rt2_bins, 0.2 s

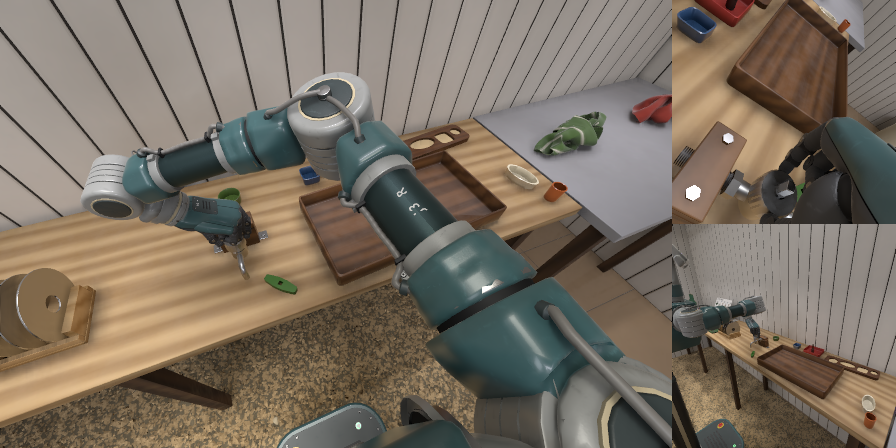R 511 55 108, 1 0 -100, -2 -100 0, 25, tips 14 20 124, 16 74 126, 6 45 62, -10 43 56, -22 42 51. Base. Head -21 52. Camera 125 -28 582, 57 -22 -79, -36 -93 0

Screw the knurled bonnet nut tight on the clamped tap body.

0 128 128 128 128 127 128 181 127 125 128 128 130 128 128 128 128 128 128 128 128 128 128 128 128 128 128 128
